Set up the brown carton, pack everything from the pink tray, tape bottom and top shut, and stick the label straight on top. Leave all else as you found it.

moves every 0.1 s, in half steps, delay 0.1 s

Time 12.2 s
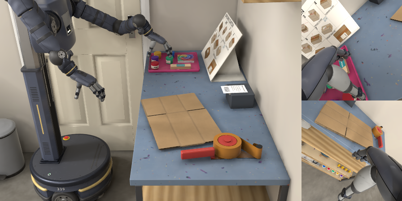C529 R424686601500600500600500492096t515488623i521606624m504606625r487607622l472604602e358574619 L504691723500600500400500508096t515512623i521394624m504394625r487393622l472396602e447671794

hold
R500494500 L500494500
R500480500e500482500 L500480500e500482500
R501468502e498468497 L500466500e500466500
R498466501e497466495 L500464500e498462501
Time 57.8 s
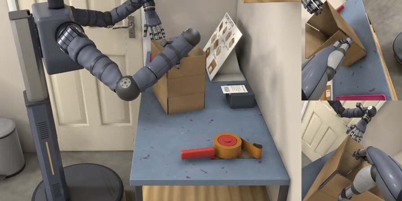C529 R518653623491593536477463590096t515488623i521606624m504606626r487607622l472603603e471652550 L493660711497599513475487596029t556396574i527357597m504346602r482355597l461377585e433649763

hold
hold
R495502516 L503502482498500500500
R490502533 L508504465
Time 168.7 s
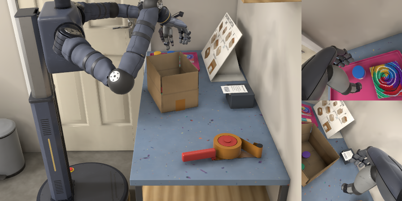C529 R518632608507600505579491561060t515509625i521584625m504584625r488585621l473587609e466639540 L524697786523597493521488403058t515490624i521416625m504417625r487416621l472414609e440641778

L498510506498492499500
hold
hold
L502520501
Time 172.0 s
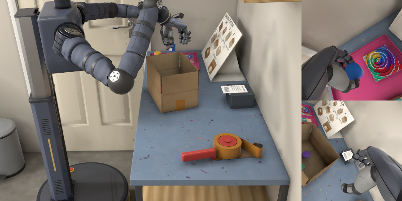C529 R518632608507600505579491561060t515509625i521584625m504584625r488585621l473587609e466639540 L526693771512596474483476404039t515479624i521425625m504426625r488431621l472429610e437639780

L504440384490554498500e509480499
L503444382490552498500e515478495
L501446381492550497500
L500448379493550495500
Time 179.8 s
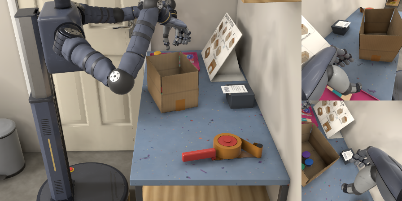C529 R518632608507600505579491561060t515509625i521584625m504584625r488585621l473587609e466639540 L519676739465588469429497571059t515490624i521417626m504416625r487416622l472414609e443646774

L471540617518486498500e452490538
L470540617518486498500e451488535
L468542614518484496500
L467544612518484496500
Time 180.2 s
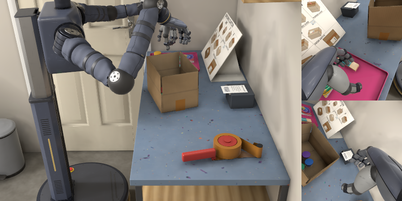C529 R518632608507600505579491561060t515509625i521584625m504584625r488585621l473587609e466639540 L512685764469592477422489561059t515490624i521417626m504416625r487416622l472414609e432644782

L469544601517482495500
L470544587515482495500
L474544569515480493500
L481546551514480492500
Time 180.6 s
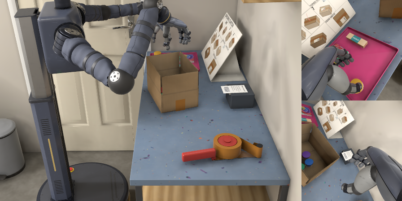C529 R518632608507600505579491561060t515509625i521584625m504584625r488585621l473587609e466639540 L506694782474595483415486550059t515490624i521417626m504416625r487416622l472414609e424645785

L487536529508484495500
L495518513503492497500
hold
L501500498
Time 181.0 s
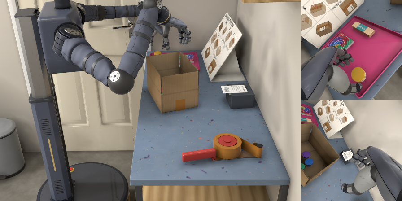C529 R518632608507600505579491561060t515509625i521584625m504584625r488585621l473587609e466639540 L504700788479597486410487541059t515490624i521417626m504416625r487416622l472414609e417645787

hold
L498512499
L500532500
L500544500
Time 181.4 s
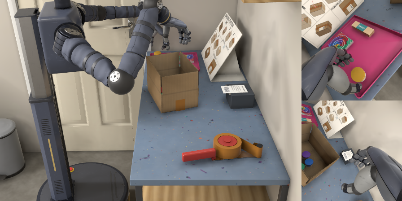C529 R518632608507600505579491561060t515509625i521584625m504584625r488585621l473587609e466639540 L504703787479597486410487542059t515490624i521417626m504416625r487416622l472414609e418646787

L502540501
L500534500
L501530498e501502496
L500522500e503502497
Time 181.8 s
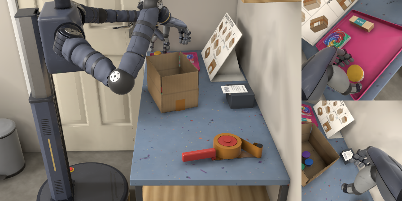C529 R518632608507600505579491561060t515509625i521584625m504584625r488585621l473587609e466639540 L504711787479597486410487542059t515490624i521417626m504416625r487416622l472414609e419649786

L499510502
hold
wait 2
Lt500494500i500505500m500505500r500505500l500506500
hold
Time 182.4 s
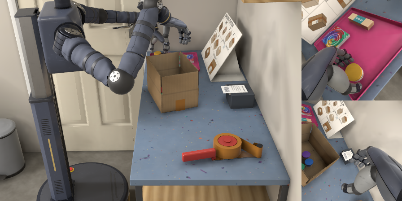C529 R518632608507600505579491561060t515509625i521584625m504584625r488585621l473587609e466639540 L504712788479597486410487541059t515490624i521417626m504416625r487416622l472414609e419649785

Lt500494500i500505500m500505500r500505500l500506500
Lt500495500i500505500m500505500r500505500l500506500
Li500505500m500505500r500505500l500506500
Lt500496500i500505500m500505500r500505500l500506500
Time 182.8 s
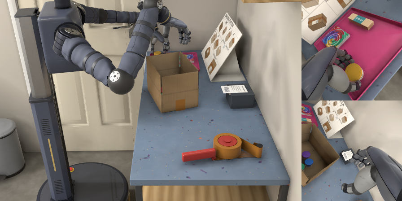C529 R518632608507600505579491561060t515509625i521584625m504584625r488585621l473587609e466639540 L504712788479597486410487541047t515484624i521422626m504422625r487422622l472421609e419649785

Lt500501500i500501500m500505500r500505500l500506500
Lm500505500r500505500l500506500
Lt500496500i500503500m500501500r500505500l500502500
Lt501486498i500507499m500501499
